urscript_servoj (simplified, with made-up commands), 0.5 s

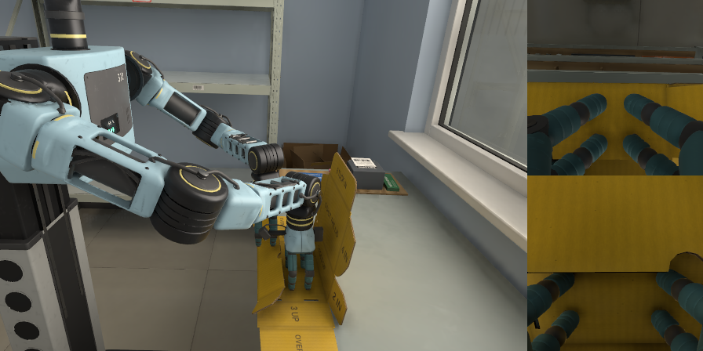R joints 65 11 -87 65 67 -76 -36, 509 -35 798, 4 0 -100, -3 100 0, 61, tips 18 -38 131, 19 39 131, -19 38 131, -19 -38 131. L joints 47 24 -68 95 51 -94 -27, 432 67 827, 3 0 -100, -3 100 0, 12, tips 19 14 131, 19 -14 131, -19 -14 131, -19 14 131. Torso joints 720. Base. Camera 411 -719 1331, 1 92 -38, 100 0 3
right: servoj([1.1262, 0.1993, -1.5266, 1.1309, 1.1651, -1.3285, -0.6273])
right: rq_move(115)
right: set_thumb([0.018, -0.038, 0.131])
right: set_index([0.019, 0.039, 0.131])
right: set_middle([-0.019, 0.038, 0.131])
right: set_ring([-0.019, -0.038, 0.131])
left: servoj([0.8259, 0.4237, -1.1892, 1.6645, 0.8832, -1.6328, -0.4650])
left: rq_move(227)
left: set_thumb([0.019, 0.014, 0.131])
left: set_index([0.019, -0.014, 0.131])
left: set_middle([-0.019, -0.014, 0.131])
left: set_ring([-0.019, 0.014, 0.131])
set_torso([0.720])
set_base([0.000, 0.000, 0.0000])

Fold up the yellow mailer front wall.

right: servoj([1.1128, 0.1998, -1.5380, 1.1284, 1.1491, -1.3059, -0.6205])
right: rq_move(149)
right: set_thumb([0.019, -0.034, 0.131])
right: set_index([0.019, 0.032, 0.131])
left: servoj([0.7791, 0.5075, -1.2203, 1.9358, 0.7812, -1.6823, -0.3017])
left: rq_move(186)
left: set_thumb([0.019, 0.023, 0.131])
left: set_index([0.019, -0.023, 0.131])
left: set_middle([-0.019, -0.038, 0.133])
left: set_ring([-0.019, 0.032, 0.132])
set_torso([0.719])
set_base([0.000, 0.000, -0.0001])
